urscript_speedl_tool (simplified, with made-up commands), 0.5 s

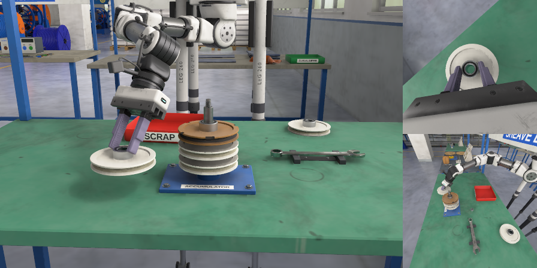R -157 255 732, -31 80 -50, -84 1 54, 39. Base. Camera 358, 0 30 95, 100 1 0

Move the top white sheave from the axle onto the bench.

speedl(in_tool([-0.079, 0.054, 0.075, 0.06, -0.01, -0.07]), a=5)
rq_move(187)
set_base([0.000, 0.000, 0.000])
